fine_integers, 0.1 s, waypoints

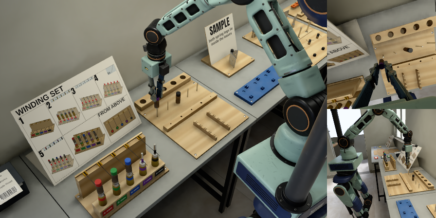R 559 141 137, 1 0 -100, 17 -98 0, 19. Base. Camera -303 677 1049, 60 -39 -70, -54 -84 1
55928,14148,13735,31266,2724,150,1903,0,0,0

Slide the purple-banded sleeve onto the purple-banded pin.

46158,22972,19609,31256,2821,63,23,-11,14,1
